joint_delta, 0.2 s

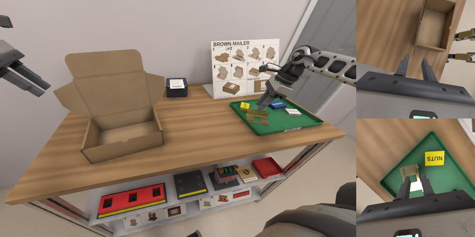R joints 111 84 -111 75 -75 83 -61, 412 -542 919, 17 21 -96, 78 -63 0, 28. L joints 100 27 -74 40 -73 103 -74, 585 209 1063, -2 -46 -89, -100 7 -1, 34. Torso joints 351. Base. Head -22 40. Camera 118 -32 1234, 71 -29 -64, -38 -93 0

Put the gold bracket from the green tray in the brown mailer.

R496498502483501503472500 L499503500506499497505500 B500500500 E500500
